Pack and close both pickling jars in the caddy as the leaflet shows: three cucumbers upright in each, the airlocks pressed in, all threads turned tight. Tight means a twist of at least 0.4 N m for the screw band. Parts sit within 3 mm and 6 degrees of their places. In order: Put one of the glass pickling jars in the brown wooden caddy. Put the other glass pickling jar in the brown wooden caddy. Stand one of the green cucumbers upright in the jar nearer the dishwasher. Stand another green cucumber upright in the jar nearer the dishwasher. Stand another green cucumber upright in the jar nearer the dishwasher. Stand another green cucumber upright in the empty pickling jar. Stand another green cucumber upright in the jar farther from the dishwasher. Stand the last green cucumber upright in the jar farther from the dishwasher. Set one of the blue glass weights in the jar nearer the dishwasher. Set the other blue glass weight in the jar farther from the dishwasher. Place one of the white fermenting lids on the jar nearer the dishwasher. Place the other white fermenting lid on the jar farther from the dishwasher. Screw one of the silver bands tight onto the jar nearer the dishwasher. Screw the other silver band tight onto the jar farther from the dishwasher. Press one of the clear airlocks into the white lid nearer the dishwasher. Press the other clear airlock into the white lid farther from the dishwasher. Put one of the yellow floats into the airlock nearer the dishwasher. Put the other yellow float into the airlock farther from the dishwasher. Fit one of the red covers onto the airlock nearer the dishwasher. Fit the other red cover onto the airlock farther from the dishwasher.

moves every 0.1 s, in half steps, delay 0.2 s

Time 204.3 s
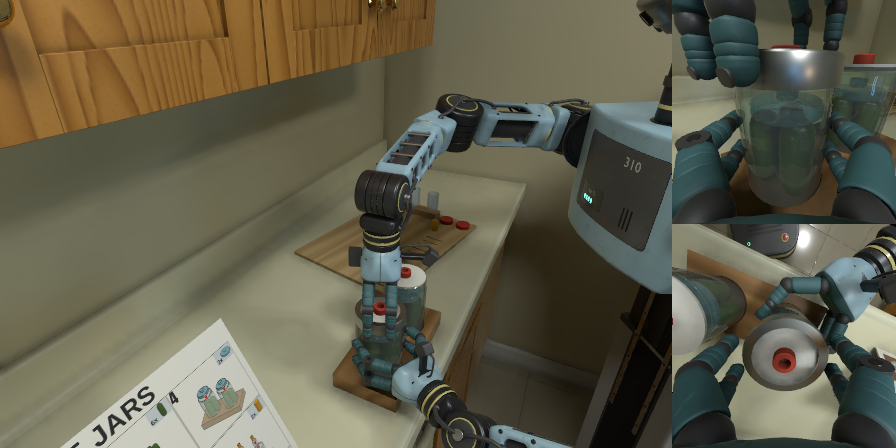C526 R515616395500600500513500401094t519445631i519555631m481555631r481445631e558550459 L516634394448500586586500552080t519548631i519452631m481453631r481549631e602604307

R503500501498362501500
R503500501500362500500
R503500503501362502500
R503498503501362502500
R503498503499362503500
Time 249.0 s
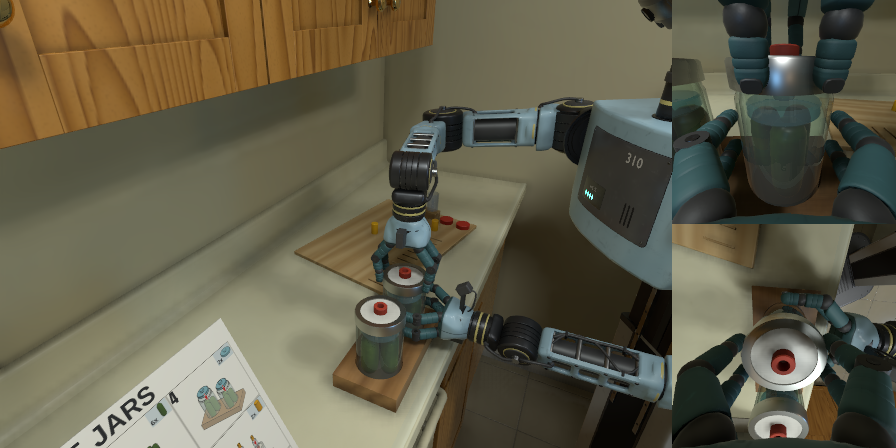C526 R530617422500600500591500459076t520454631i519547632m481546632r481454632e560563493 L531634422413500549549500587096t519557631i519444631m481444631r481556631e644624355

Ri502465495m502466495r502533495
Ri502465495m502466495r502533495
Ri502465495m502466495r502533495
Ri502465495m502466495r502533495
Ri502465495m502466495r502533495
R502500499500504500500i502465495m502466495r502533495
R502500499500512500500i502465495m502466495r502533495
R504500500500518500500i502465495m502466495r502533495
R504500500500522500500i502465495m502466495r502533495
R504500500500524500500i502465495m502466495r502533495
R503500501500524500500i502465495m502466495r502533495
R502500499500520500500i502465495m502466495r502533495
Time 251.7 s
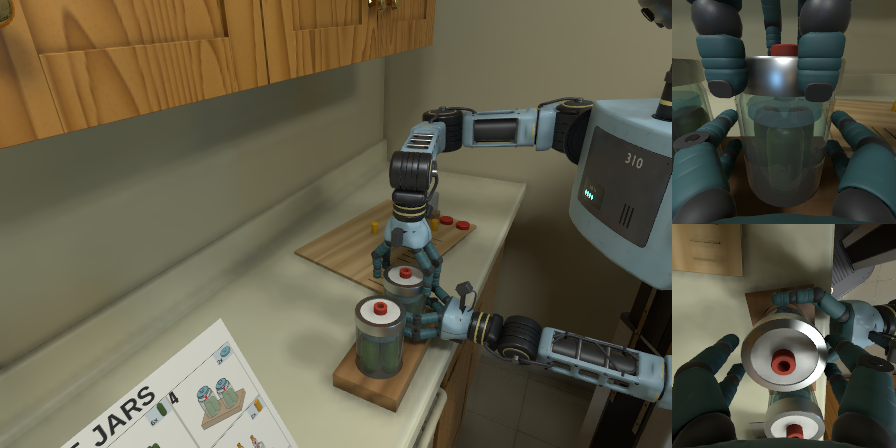C526 R530617422500600500581500442094t519445631i519555631m481555632r481445632e560563493 L531634422413500549549500587096t519557631i519444631m481444631r481556631e644624355

R503476501 L524500486
R503456503t500507500i500495499m500495499r500504499 L548500474
R509446518t500513500i500489499m500489499r500510499 L572498460
R517452536500498500500t500513500i500489500m500489500r500511500 L584498453
R525468572500492500500t500512500i500488500m500488500r500512500 L579494450502500504500
R533480601502484499500t500512500i500487500m500488500r500512500 L569492448502498506500
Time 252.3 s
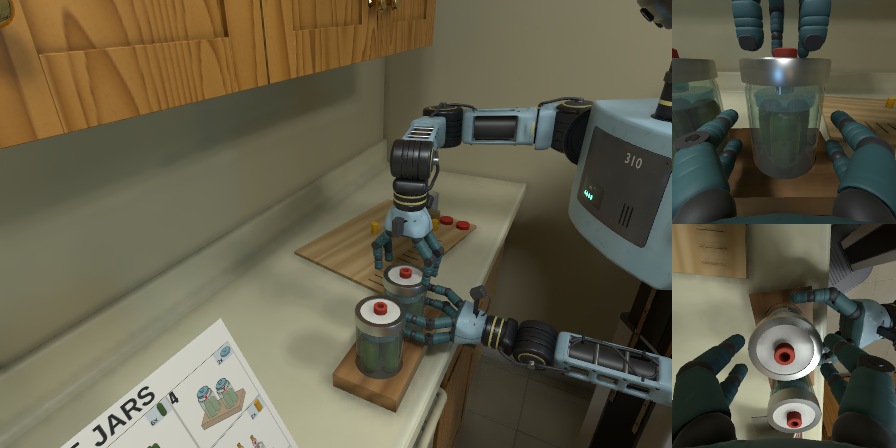C526 R531610424500600499582500442074t519456631i519546631m481546631r481453631e561560495 L540634416413501549549500587096t519557631i519444631m481444631r481556631e652621350

R537488623502474499500t500512500i500488500m500488500r500512500 L556482436507498512500
R542494634502466499500t500505500i500490500m500489500r500511500 L547476420511498517500
R545498637502460499500t500504500i500495500m500495500r500505500 L541468410513498521500
R547500636502456499500t500501500i500499500m500499500r500501500 L532466409513498521500
R546502634502456499500t500506499i500494499m500494499r500506499 L519468425509498518500
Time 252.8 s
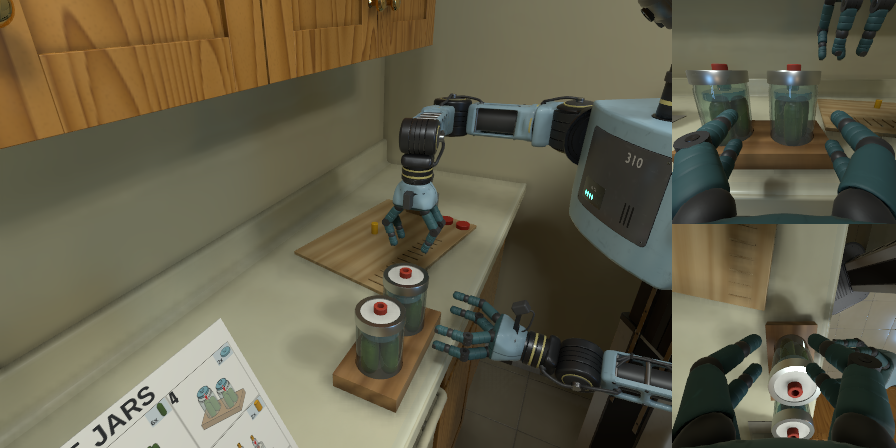C526 R538607448499600499590501457046t519469631i519531631m481531631r481468631e573559516 L552631403413492549549500587096t519557631i519444631m481444631r481556631e661614335

R545504637501454497500t500501500i500499500m500499500r500501500 L508472445508500514500
R545506637503454497500t500504499i500493499m500492499r500508499 L500482468
R543508638504454498500t500498500i500501500m500501500r500500501
R545510637502456499500m500501500r500499500 L500496496501498502500
R545510637502456499500r500498500
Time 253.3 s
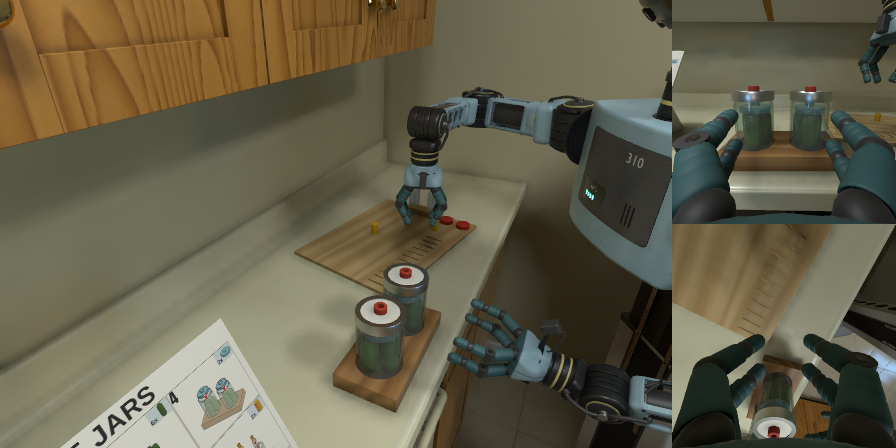C526 R547608475500600499599500487037t519473630i519527631m481527631r481473631e596559533 L554626392414483548549500587096t519557631i519444631m481444631r481556631e661610325

R547508636502456499500 L504498498
R547510636502456499500
R545510635502456499500
R545512635502456499500e609488503
R544512633503454501500e597494495
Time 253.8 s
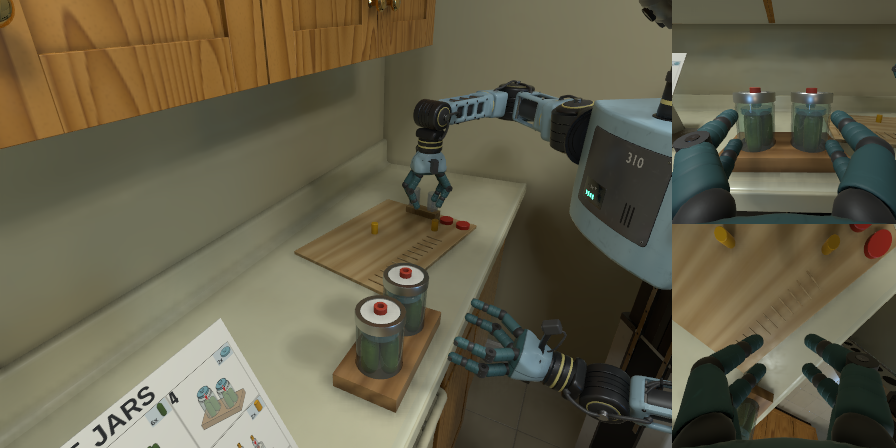C526 R556611505500600499598500521042t519471631i519529631m481529631r481471631e622556540 L554626392414483547548500588096t519557631i519444631m481444631r481556631e661610326

R545514635503454501500
R546516633503454501500
R546518633502456499500
R544520633502458499500
R543522632502464499500e539498490
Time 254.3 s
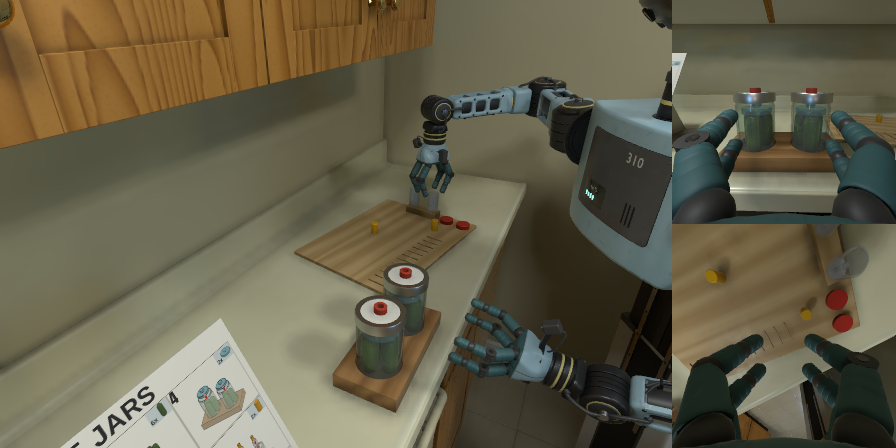C526 R565614533500600499586501550042t519471631i519529631m481529631r481471631e640555538 L554626392414483547548500588096t519557631i519444631m481444631r481556631e661610326

R540526624504472498500e529502492
R536530609504480500500
R525536576
R516538545
R506528521
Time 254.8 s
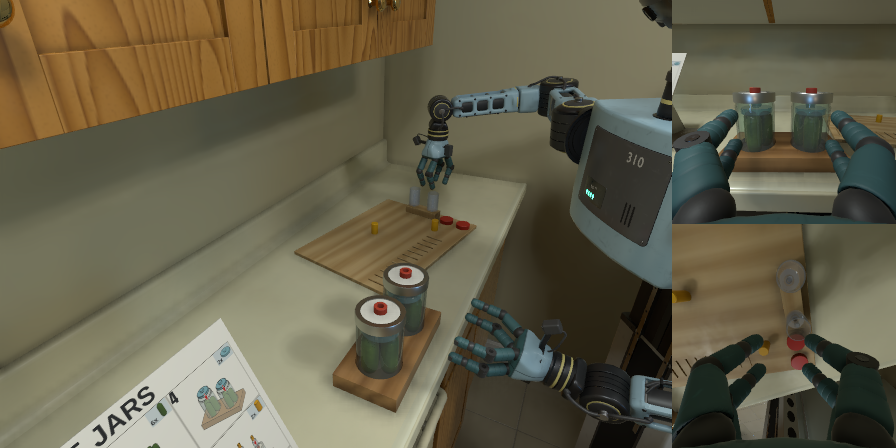C526 R572620555500600500577500564042t519471631i519529631m481529631r481471631e645555537 L554626392414483547548500588096t519557631i519444631m481444631r481556631e661610326

hold
hold
R501500497500500500500
R501500497
hold
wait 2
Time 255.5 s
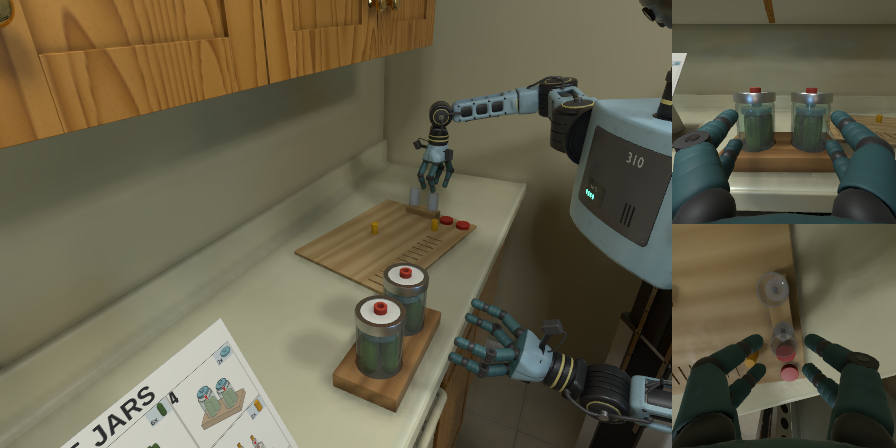C526 R572623557500600500577500564042t519471631i519529631m481529631r481471631e645555537 L554626392414483547548500588096t519557631i519444631m481444631r481556631e661610326

hold
hold
R498498496 L499502498
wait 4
R499514498
R499530498
R499544498
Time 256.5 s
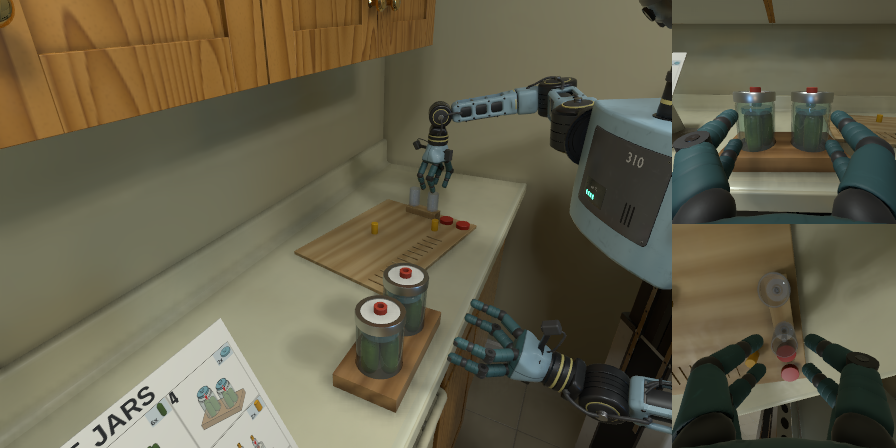C526 R572623557500600500577500564042t519471631i519529631m481529631r481471631e645555537 L554626392414483547548500588096t519557631i519444631m481444631r481556631e661610326

R499548498
R501546497
R501540497
R501532497
R499522498
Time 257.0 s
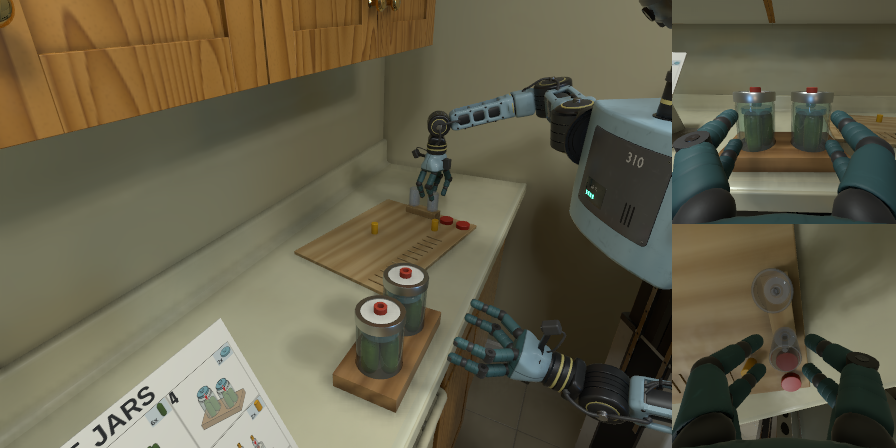C526 R572632557500600500577500564042t519471631i519529631m481529631r481471631e642555537 L553626392414483547548500588096t519557631i519444631m481444631r481556631e661610326

R501512497
hold
hold
Rt500505500i500495500m500495500r500506500
Rt500511500i500489500m500489500r500512500
